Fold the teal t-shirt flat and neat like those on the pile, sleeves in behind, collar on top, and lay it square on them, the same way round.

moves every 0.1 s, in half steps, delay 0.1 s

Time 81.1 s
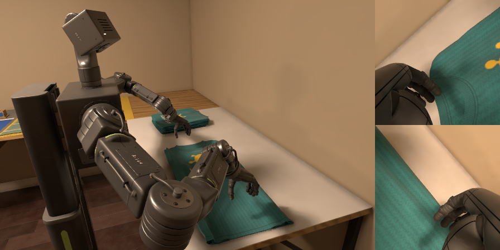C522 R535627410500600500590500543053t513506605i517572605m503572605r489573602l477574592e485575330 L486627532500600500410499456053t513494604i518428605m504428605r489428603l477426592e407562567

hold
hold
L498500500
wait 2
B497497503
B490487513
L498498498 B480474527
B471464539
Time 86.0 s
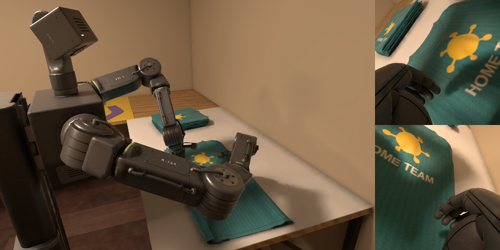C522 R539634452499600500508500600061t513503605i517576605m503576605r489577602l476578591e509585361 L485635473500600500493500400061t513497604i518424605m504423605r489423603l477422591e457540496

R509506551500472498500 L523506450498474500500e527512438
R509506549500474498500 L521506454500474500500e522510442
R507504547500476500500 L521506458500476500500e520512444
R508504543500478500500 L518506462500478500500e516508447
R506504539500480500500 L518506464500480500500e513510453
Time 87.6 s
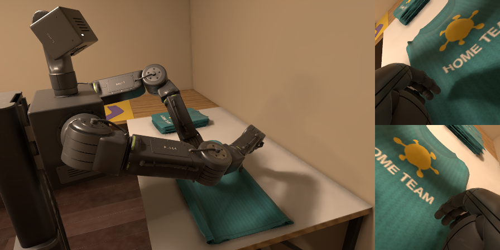C522 R543637470500600500475500597061t513503605i517576605m503576605r489577602l476577591e507585388 L494637456500600500526500403061t513497604i518424605m504424605r489423603l477422591e465543474

R481490448500522500500t500501500i500499500m500499500r500496500 L493490546500524500500t500496500i500501500m500501500r500504500e486496557
R480490442500526500500t500507500i500495500m500498500 L492490553500526500500t500491500i500504500m500502500e483496563
R478488437500528500500t500501500i500499500 L492490557500528500500t500500501i500501500m500502500e479492566
R475488433500530500500t500504500i500497500m500498500 L492490561500530500500t500502500
R473490429500532502500t500499500i500502500m500499500 L491488565500532500500i500499500
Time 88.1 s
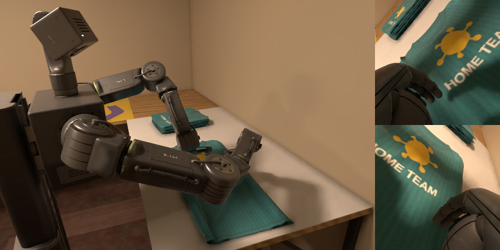C522 R541636460501600500489500599047t513510605i517568605m503571605r489570602l476572592e510586371 L494636464500600500511500401044t513487604i517431605m504429605r489429603l477429592e462542485

R472490425500534502500 L489488569500534500500t500502500
R472490423500536502500 L487490571500536500500
R472490421500538500500 L484492573500538500500
R470492420500540500500 L482492577500540500500e454482570
R470492418500540500500 L480494578500542500500e445490583
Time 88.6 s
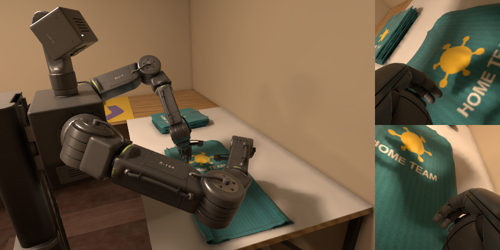C522 R536634444501600500515500599047t513510605i517569605m503569605r489570602l476572592e508585351 L492634479500600500485500401047t512491605i518431605m504430605r489430603l477429592e455537497

R468494418500542502500 L478496578500542500500e439494586
R468494418500542502500 L476498580500542500500e430504591
R466498420500544502500 L474500580500542500500e420516596
R466500420500544500500 L472500579500544500500e405528601
R468500422498544500500 L472502579500544498500e395538598
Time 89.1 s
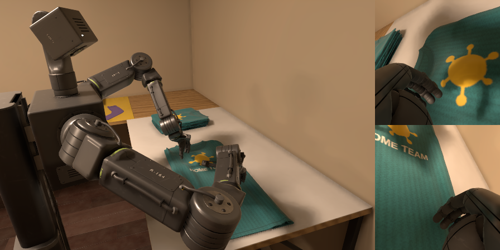C522 R530633427500600501543499590047t513510605i517569605m503569605r489570602l476572592e502582333 L488633495500600500456499410047t512491605i518431605m504430605r489430603l477429592e443536514

R468500422498544500500 L472502577500544498500e386542591
R468502424498542502500 L472504577500542498500e383544580
R468504426500542500500 L474504576500542500500e382542568
R469504430500540500500 L472506573500542500500e386540554
R471506433500540500500 L473506570500540500500e391534543
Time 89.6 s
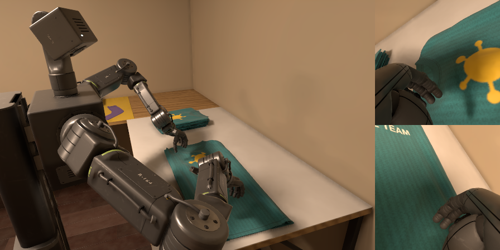C522 R524633412500600500568500573047t513510605i517569605m503569605r489570602l476572592e494579320 L483634511500600499431499427047t512491605i518431605m504430605r489430603l477429592e420543532

R472506437500538500500 L473506568500538498500e398534532
R472508439500538500500 L475506564500536498500e405532524
R474508443500536500500 L475508562500536498500e414530517
R475508447500534502500 L476508556500534498500e429526511
R477508451498530502500 L476508554500532500500e435524507
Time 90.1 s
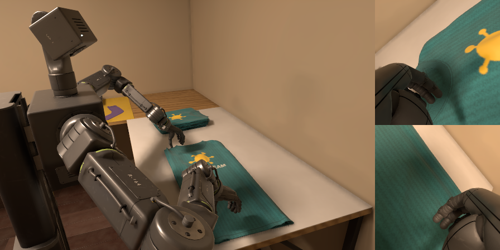C522 R518635399501600501585499552047t513510605i517569605m503569605r489570602l476572592e487574312 L478635524500600499414500449047t512491605i518431605m504430605r489430603l477429592e399550539

R479508456498528500500 L479508548500528500500e445524504
R480508460498526500500 L481508544500526500500e458522502
R482508464500524500500 L482508538500524500500e468514501
R483506470500522500500 L485506533500522498500e476508499
R488504479 L488502523
